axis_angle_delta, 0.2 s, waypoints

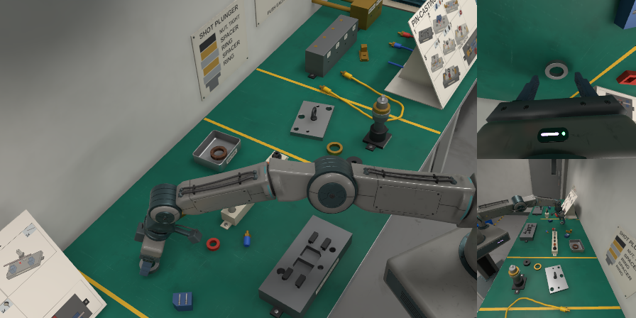R 445 710 37, 18 33 -93, -87 49 1, 73. Base. Camera -353 720 1117, 66 -23 -72, -40 -91 -8

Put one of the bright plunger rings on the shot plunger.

position: 0.0 0.2 -2.1; rotation: 0.40 -0.27 -0.88 0.7
base: 0.0 0.0 0.0
